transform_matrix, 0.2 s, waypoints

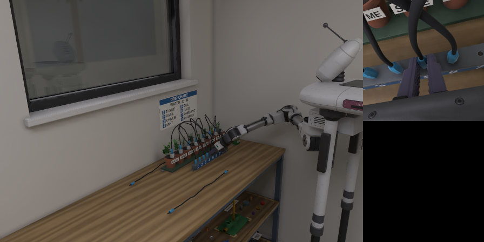R 853 113 911, 70 15 -69, 21 -98 1, 13. Base. Camera -434 1386 1660, 75 -60 -28, -63 -77 -3
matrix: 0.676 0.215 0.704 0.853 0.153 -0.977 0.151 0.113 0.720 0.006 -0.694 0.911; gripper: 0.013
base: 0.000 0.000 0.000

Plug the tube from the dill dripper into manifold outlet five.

matrix: 0.675 0.215 0.706 0.854 0.153 -0.977 0.151 0.113 0.722 0.006 -0.692 0.911; gripper: 0.026
